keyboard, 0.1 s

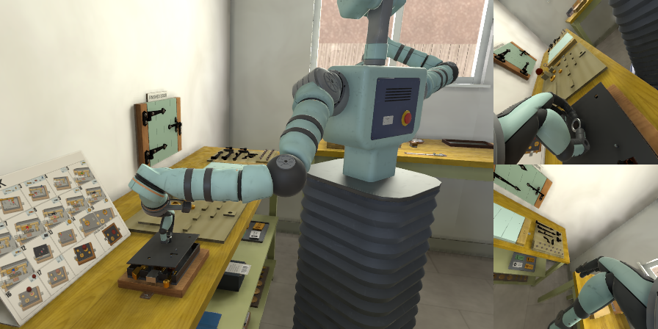R 496 62 1625, 0 100 0, -60 0 80, 81, tips 13 -10 103, 18 89 104, 3 90 105. L -191 422 788, -1 100 -6, 3 -6 -100, 8, tips 14 -24 91, 16 -51 92, 5 -38 52. Base. Camera 478, 1 27 96, 100 -2 0

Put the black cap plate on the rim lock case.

L> f3 k1 j2 x8
